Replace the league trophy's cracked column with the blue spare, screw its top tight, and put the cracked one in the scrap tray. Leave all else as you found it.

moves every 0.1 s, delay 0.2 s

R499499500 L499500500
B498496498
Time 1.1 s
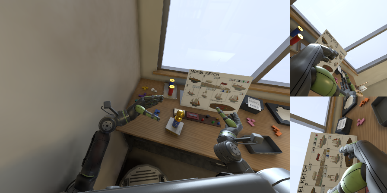C547 R608609322508495600593537494096t515488623i521606624m504606625r487607622l472604602e596608204 L515585313596488476475496403096t515512623i521394624m504394625r487393622l472396602e437631243 E495548

B493487492
B486475484
B480464477
B475455472
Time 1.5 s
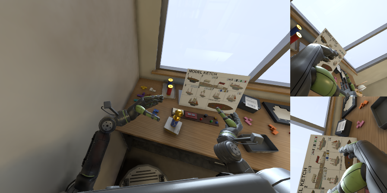C547 R609608321508495600593536494096t515488623i521606624m504606625r487607622l472604602e599608203 L516585313596487476475496403096t515512623i521394624m504394625r487393622l472396602e439631242 E495548

B473451469
B471449468
B473452470
L496499500 B476457473
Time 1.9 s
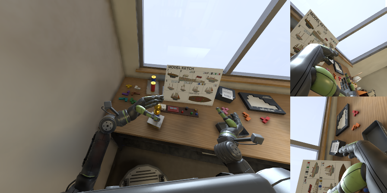C547 R608609322508495600593537494096t515488623i521606624m504606625r487607622l472604602e595608204 L515585313596488476475496403096t515512623i521394624m504394625r487393622l472396602e436631243 E495548

B480465478
B486476484
B494488492
hold
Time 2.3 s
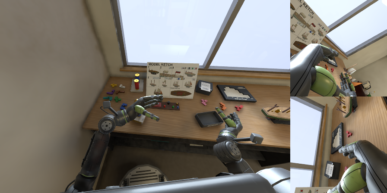C547 R607609322508495600593537494096t515488623i521606624m504606625r487607622l472604602e594608205 L514585314596488476475496403096t515512623i521394624m504394625r487393622l472396602e434631243 E495548

hold
hold
hold
hold
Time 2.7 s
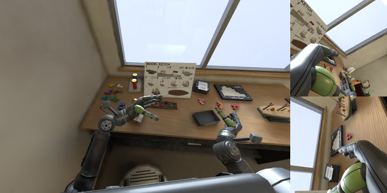C547 R608608322508495600593537494096t515488623i521606624m504606625r487607622l472604602e597608204 L515585313596487476475496403096t515512623i521394624m504394625r487393622l472396602e437631242 E495548

hold
hold
hold
hold
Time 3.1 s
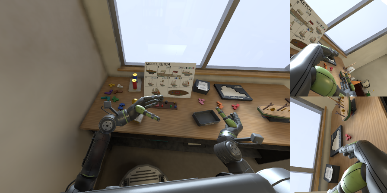C547 R608609322508495600593537494096t515488623i521606624m504606625r487607622l472604602e596608204 L515585313596488476475496403096t515512623i521394624m504394625r487393622l472396602e436631243 E495548

hold
hold
Ri501500500r500489501l500498501
Ri502500500m501500500r500458494l502476507
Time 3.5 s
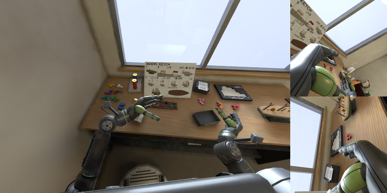C547 R608609322508495600593537494096t515488623i521606624m504606625r487607622l472604602e596608204 L515585313596488476475496403096t515512623i521394624m504394625r487393622l472396602e437631243 E495548

Ri502500500m502500500r502437467l506446496
Rm502500500r503450448l507440468
Rl505463455
Rl501490465
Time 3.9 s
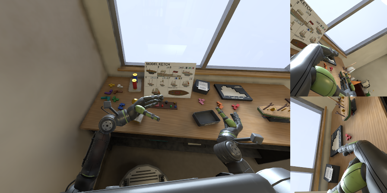C547 R608609322508495600593537494096t515488623i523606624m506606625r489542590l477549597e596608204 L515585313596488476475496403096t515512623i521394624m504394625r487393622l472396602e436631243 E495548

Rl500500486
Rt500501500i500499500m500499500r500501495l500501494 Lt500499500i500501500m500501500r500501500l500501500
R497499504501497498500t500512501i500485501m500488500 L492502502499497504500t500489501i500512501m500512500r500512500l500509505e488498501
R494500511503493496500 L480505504496493510500t500488501i500514501r500512500l500508504e473496502
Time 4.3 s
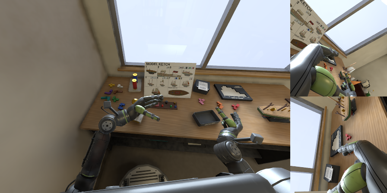C547 R608609322508495600593537494096t515488623i523605624m506606625r490539569l479538562e596608204 L515585313596488476475496403096t515512623i521395624m504394625r487393622l472396602e436631243 E495548

R491500518505489494500t500514501i501487500m500488500 L470507505495489515500t500486501i500513500m500512500r500512500e473495501
R488500523507485492500t500505500i501496500m500495500 L464510507494487519500t500495500i499500500m500501500r500507500l501506502
R484501528508480491500t500506500i500497500m500495500 L461513510493486521500t500488501i500505501m500504500r500507500l500505502
R480501533508476492500t500502500i500499500m500499500 L459516512493485523500t500496500i500504500m500505500r500505500
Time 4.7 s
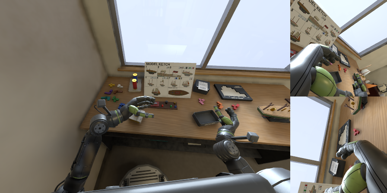C547 R605608329492487599595528512072t515503625i524589625m506592625r490540566l479539560e598608207 L504589316599508491492486401074t515497625i521409625m504407625r488408622l473408608e426629243 E495548

R476501536506473495500t500510500i499495500m500496500r500500499l500500499 L459517513494486523500i500503500m500505500
R472500537504472499500t500501500i500499500m500499500r500501500l501500500 L460518514494487522500t500502500i500498500m500501500
R468500535501472503500t500509500i500496500m500494500r500500499l500500499 L463519514495488520500t500486499i500506500m500504500
R465500533497472507500t500497500i500502500m500499500r500500501l500500501 L467519514496490518500t500501500i500499500m500500499
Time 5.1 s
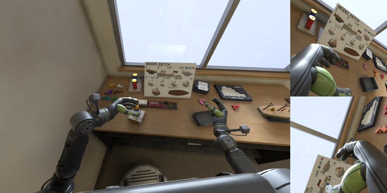C547 R593609345453480586585518550063t515509624i523585625m506589625r490540566l479539559e600612217 L486598323590542510520479404066t515493625i521412626m504411625r488413622l472411609e417626248 E495548

R461499531493471510500i500502500r499500500 L471519514496492516500t500488499i500506500m500505500
R458499529488471512500 L475519515497494515500t500507500i500499500m500501500
R456498525483472511500e542467550 L479518514499496512500
R457498519480474509500e538461551 L483517512500497509500m500499500
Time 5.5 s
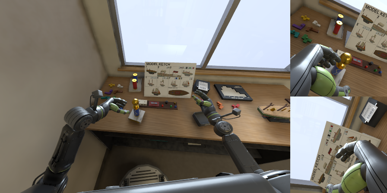C547 R575609358424477561552534578065t515507625i524587625m506587625r490540566l478539560e606612235 L473608330575564518537481409054t515485625i521416626m504415625r488413622l472411609e411622251 E495548

R458498514478477507500r501500500 L486516510500498507500m500499500
R460497510476480505500 L489514509500499505500
R462497506476482502500 L492511508501500503500
R465497503477485499500 L494510507502501502500
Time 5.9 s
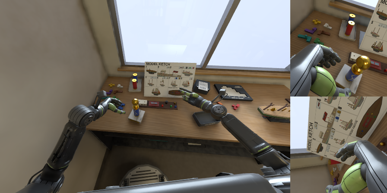C547 R556608365409482537518564575066t515507625i524587625m506588625r490540566l478539560e618596256 L466616335567572520542486410063t515492625i521414626m504414625r488413622l472411609e409621251 E495548

R464496501478487496500 L495510506502501502500
R462496500477488494500 L496510507502502501500
R458495498475488491500 L498510507503502499500
R455494497474489487500 L499510507504502498500
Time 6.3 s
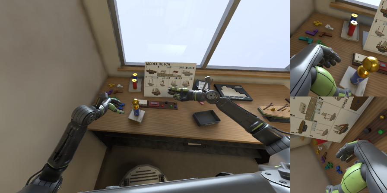C547 R539608366402495521506586551066t515507625i524587625m506588625r490540566l478539560e617588273 L464621339565573520540489409063t515492625i521414626m504414625r488413622l472411609e408621250 E495548

R451494494475491482500 L499510508504503498500
R448493490476493477500 L500511508504504498500
R447492488479495472500 L502510507504505497500
R449492487484497469500 L503509506504505496500
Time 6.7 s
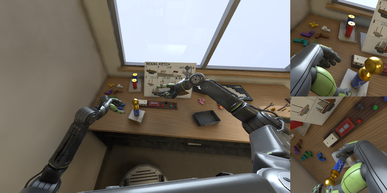C547 R518608363403525503525595516066t515507625i524587625m506588625r490540566l479539560e603583295 L465626343568570521536493407063t515492625i521414626m504414625r488413622l472411609e408621247 E495548

R453492485490499469500 L503508505504504495500
R457492485495501470500 L504507504504503496500
R462493485499502473500 L504505503504503496500
R467495486501503476500e445473516 L504504503504503496500
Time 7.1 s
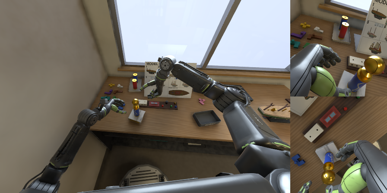C547 R498607357424565493565576501066t515507625i524587625m506588625r490540566l479539560e577571315 L467630345574564520529497404063t515492625i521414626m504414625r488413622l472411609e408621246 E495548

R473496487503503479500e451470511 L504504503503502497500
R478496489505503483500e458473506 L503503502502502498500
R486497492503502489500e471483502 L503501501
R495498496501501496500e486492501
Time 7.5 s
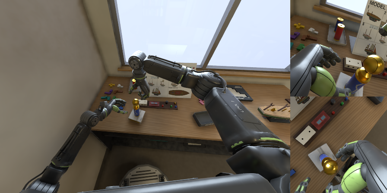C547 R486606352450586499586550499066t515507625i524587625m506588625r490540566l479539560e556559320 L469632347578559520525499403063t515492625i521414626m504414625r488413622l472411609e408621246 E495548

L502499499501500500500
hold
L501499499500500500500
hold
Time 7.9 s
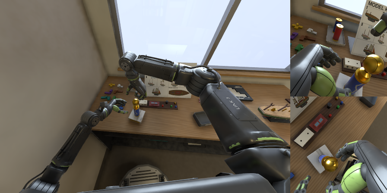C547 R484606351453588501588547499066t515507625i524587625m506588625r490540566l479539560e553557320 L469631347578559520525500403063t515492625i521414626m504414625r488413622l472411609e407621246 E495548

L500499499
hold
R501498498 L502498498
hold
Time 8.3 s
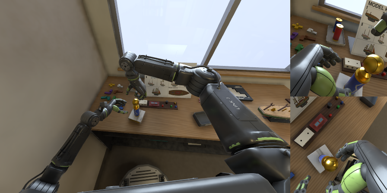C547 R484606351453588500588547499066t515507625i524587625m506588625r490540566l479539560e553557320 L469631347578559520525500403063t515492625i521414626m504414625r488413622l472411609e407621246 E495548

hold
L501498499
hold
R502500499t500505500i500495500m500495500 L502499499t500496500i500503500m500505500r500505500l500503500
R503505498e502498500 L508502500
R505513498500502499500i500498500m500498500l500500499e503496500 L515506501t500496500i500503500r500504500l500503500
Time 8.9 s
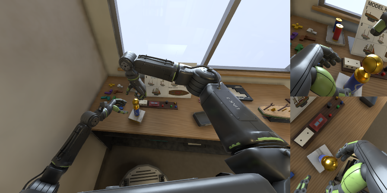C547 R484606351453588500588547499066t515507625i524587625m506587625r490540566l479539560e553557320 L469631347578559520525500403063t515492625i521414626m504414625r488413622l472411609e408621246 E495548

R506521499500503500500t501515499i500493500m500493499r500500498l500500498 L523511503t500497500i500501500m500501500l500503500
R506526499500503500500t500506500i500496500m500496500r500500499l500500499 L528514503t501485498i500507499m500504499r500501500
R504523499500503500500t500497500i500501500m501500500r499500500l501500500 L526512504t500494500i500503500m500502500
R502519499501503500500m500503500r500500501 L519511503500500500500t501484498i500510499m500505500
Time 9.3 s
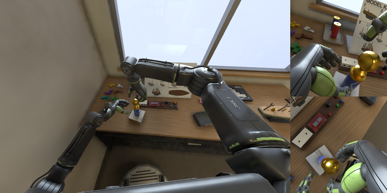C547 R486613351453588501588547496047t516518624i524580625m506580625r490540565l478539559e555559320 L476635348578559520525500403054t515487625i521418626m504419625r488418622l473416610e416625247 E495548

R501513498i500503500r500500501 L513507502t499508501i500498500m500498501
R501506498500501500500m500501500 L507504501
R501502499 L503501500t500512500m500497500
Lt500504500
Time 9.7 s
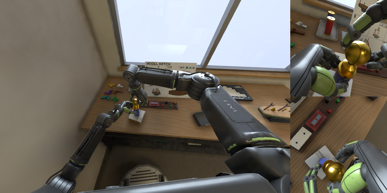C547 R486621350453588504588547494055t515512624i524582625m506582625r490540566l479539559e555562320 L484640349579559520525500403044t515481624i521423625m504421625r488418622l473417610e421626248 E495548

hold
L501499499t500499500
Rt500505500i500495500m500495500 Lt500494500i500505500m500505500r500505500l500504500
Lt500495500
Rt500505500i500495500m500495500 Lt500495500i500505500m500505500r500505500
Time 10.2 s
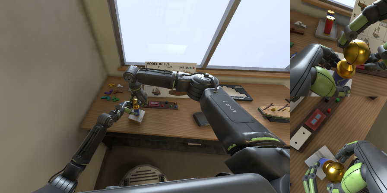C547 R486621351453588504588547493054t515512625i524581625m506581625r490540566l479539559e554563320 L484640350579559520525500403051t515486625i521421625m504420625r488420622l473418610e421626248 E495548

Rt500504500i500495500m500495500 Lt500496500i500505500m500505500r500505500l500503500
Rt500499500i500495500m500495500 Lt500496500i500505500m500505500r500505500l500503500
Ri500495500m500495500 Lt500496500i500505500m500505500r500505500l500504500
Ri500495500m500495500 Lt500496500i500499500m500505500r500505500l500504500
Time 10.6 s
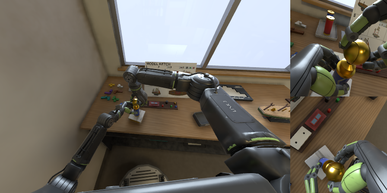C547 R486621351453588504588547493044t515516625i524574625m506574625r490540566l479539559e554563320 L484640350579559520525500403038t515480625i521427626m504428625r488427622l473423610e421626248 E495548

Ri500495500m500495500 Lt500500499i500499500m500502500r500505500l500504500
Ri500495500m500495500 Lt500491498i500506499r500504500l500507500
Rt500502500i500499500m500499500 Lt501482496i500511498m500504498
Rt500511499i500496499m500497499r500500499l500500499 Lt501484497
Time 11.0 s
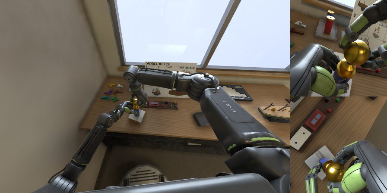C547 R487621351454588504588547493040t515514625i524569626m506569625r490540566l479539559e554563320 L484640350578559520525500403036t515479624i521427626m504429626r488433622l472428610e421626248 E495548

Rt501518497i499493498m500494497r500500497l500500497 Lt502484497m500505498r500502500l500502500
Rt501522496i499490497m500491496 Li500510498
Ri499489497r500500497l501500497 Lm500506499r500501500
Rt501522496i498487497m499489497r500500497 Lt501484496i499511498
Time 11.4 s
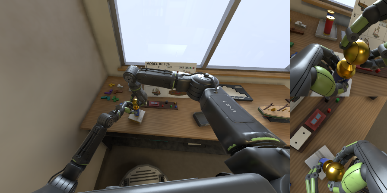C547 R486621350453588503588547493036t515517624i524569625m506568625r490540563l479539557e554563320 L484640349579559520525500403033t515477624i521428626m504429625r488435622l472433610e421626248 E495548

Rt502522495r500500497l501501498 Lt501483496
Rt502523495r500500497l500500498 Lm500506498
Rm500489496r500500497l500500498 Lt502482496
Rt502524495l500500498 Li500512497
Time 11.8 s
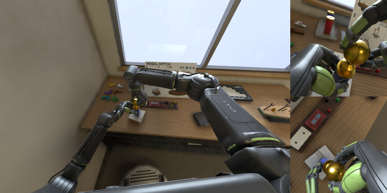C547 R486621351453588504588547493036t515517624i523568626m506567625r491540560l479540554e554563320 L484640349579559520525500403033t515477624i521428626m504430626r488435622l472433610e421626248 E495548

R501498499i499487496r500501498l500501498 Lt502481495
hold
Lt502480495
Rr499501499l500501499 Li500512497m501506498
Li500513497
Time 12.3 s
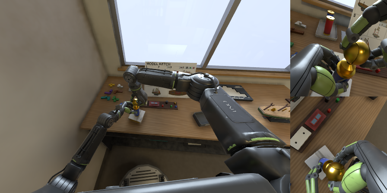C547 R486621350454588503588547493036t515517624i524568625m506567625r491541557l479540552e554563320 L484640349579559520525500403033t515477624i521428626m504430625r488435622l472433610e421626248 E495548

Lt502479494m500507498
Rr500502499
L500501499t502478494
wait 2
L501501499
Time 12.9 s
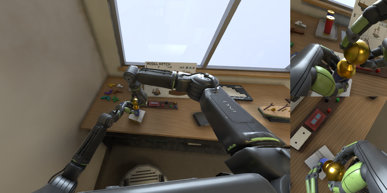C547 R486621351453588503588547493036t515517624i524568625m506567625r490543556l478541551e554563320 L484640350579558520525500403033t516477624i522428626m504430625r488435622l472433610e421626248 E495548

R501498500500497500500
R501498500500494500500 L501502499
R501498501500489500500
R501498501500484500500
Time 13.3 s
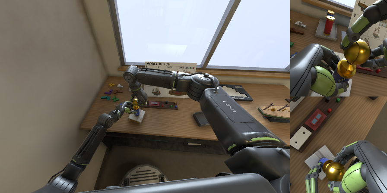C547 R486621351453588502588547496036t515517624i524568625m506567625r490543556l478541551e554563320 L484640350579558520525500403033t516477624i522428626m504430625r488435622l472433610e421627248 E495548

R501498502500476500500e504494500 L500503499
R500498503500467500500
R498498505500457500500
R497498505500449501500
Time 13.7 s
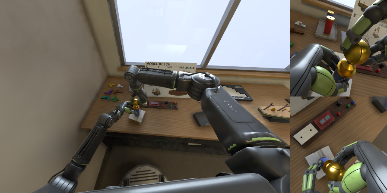C547 R486622351455588488586547523036t515517624i524568625m506568625r490543556l478541551e555561320 L484641350579558520525500403033t516477624i522429626m504430625r488435622l472433610e421626248 E495548

R496498504500446501500e501494501
R495498503500446500500t504524494e498493501 L501503499
R493498502499446500500e496496500
R493498500499446500500 Lt500479494i499514497m501507498
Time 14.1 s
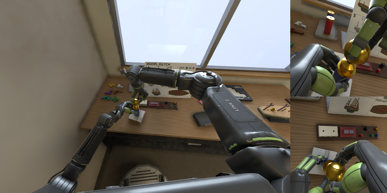C547 R486622352476588460546547576036t514517624i524568625m506568625r490543556l478541551e556559320 L484641350579558521525501403033t516477624i522428626m504430625r488435622l472433610e421627248 E495548

R493498499500451501500
R494498498500460501500
R496498498500476501500 L501503498
hold
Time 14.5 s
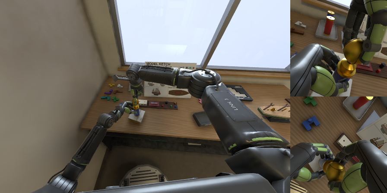C547 R485622353510589455481547586035t515517624i524568625m506567625r490543556l478541551e554559320 L484641350579558521525501403033t516477624i522429626m505430625r488435622l472433610e421626248 E495548

R499498498499499500500
hold
hold
R497498497499483500500
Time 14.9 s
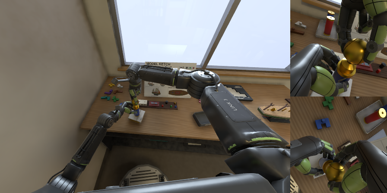C547 R484622353517588457469547583036t515517624i524568625m506567625r490543556l478541551e553560320 L484641350579558521525501403033t516477624i522428626m505430625r488435622l472433610e421626248 E495548

R496498495499464500500e496499499
R496497494499452500500e492500500
R496497492499446500500e491501500
R497497491498443500500
